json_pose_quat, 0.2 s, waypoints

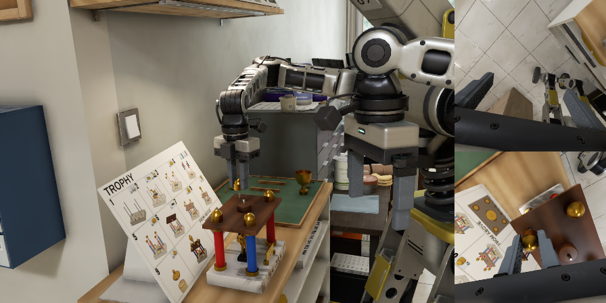R 449 -132 190, 0 -1 -100, -65 76 0, 24. L 342 344 305, 0 0 -100, 0 -100 0, 110. Base. Camera 629 843 535, -15 -96 -25, -98 17 -6
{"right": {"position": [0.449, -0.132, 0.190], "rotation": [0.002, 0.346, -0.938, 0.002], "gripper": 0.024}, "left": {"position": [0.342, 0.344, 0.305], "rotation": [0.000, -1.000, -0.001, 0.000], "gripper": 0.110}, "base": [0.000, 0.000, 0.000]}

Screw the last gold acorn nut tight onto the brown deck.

{"right": {"position": [0.449, -0.132, 0.189], "gripper": 0.016}}
